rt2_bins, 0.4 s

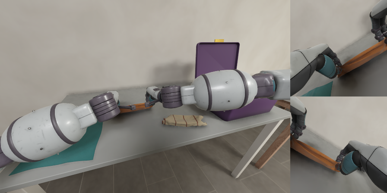R 815 -210 865, 45 0 -89, 89 0 45, 0, tips 23 53 151, 30 70 154, 6 65 152. L 814 1 865, 46 0 -89, -89 1 -46, 0, tips 22 -52 151, 30 -72 154, 7 -68 152. Base. Head -16 28. Camera 280 -25 1209, 85 -24 -47, -28 -96 0

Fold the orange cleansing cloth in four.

0 128 128 128 128 128 128 255 128 128 128 128 128 128 128 128 128 127 128 128 128 128 128 255 128 128 128 128 128 128 128 128 128 128 128 128 128 128
